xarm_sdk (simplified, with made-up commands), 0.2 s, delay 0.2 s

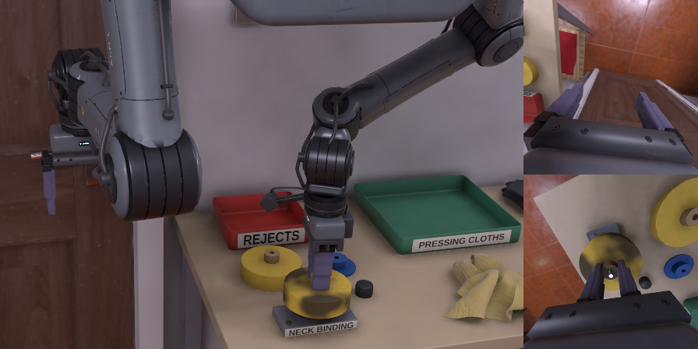R 179 -87 89, 0 0 -100, 99 -15 0, 27. L 265 277 219, 0 0 -100, 0 100 0, 94. Base. Camera -936 373 819, 87 -27 -42, -28 -96 5
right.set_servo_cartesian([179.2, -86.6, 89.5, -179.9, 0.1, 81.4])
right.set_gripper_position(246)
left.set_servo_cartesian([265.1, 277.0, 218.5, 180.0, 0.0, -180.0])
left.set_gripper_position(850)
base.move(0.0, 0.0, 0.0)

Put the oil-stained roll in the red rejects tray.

right.set_servo_cartesian([179.5, -86.3, 152.8, -179.9, 0.2, 81.4])
right.set_gripper_position(192)
left.set_servo_cartesian([265.3, 276.7, 218.6, 180.0, 0.0, -180.0])
